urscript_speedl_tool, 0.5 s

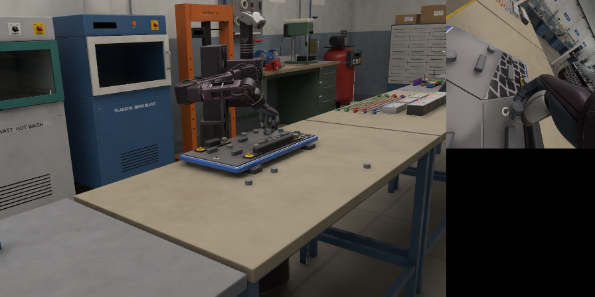R 174 375 1659, 0 100 0, 94 0 33, 18, tips 13 21 105, 20 51 105, 5 52 105, -8 34 52, -18 34 47. Base. Camera 468, -1 26 97, 100 3 0

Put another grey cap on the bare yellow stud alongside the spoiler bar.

speedl(in_tool([-0.001, 0.005, 0.022, 0.00, 0.00, 0.00]), a=5)
rq_move(247)
set_thumb([0.000, 0.000, 0.000])
set_index([0.000, 0.000, 0.000])
set_middle([0.000, 0.000, 0.000])
set_ring([0.000, 0.000, 0.000])
set_little([0.000, 0.000, 0.000])
set_base([0.000, 0.000, 0.000])
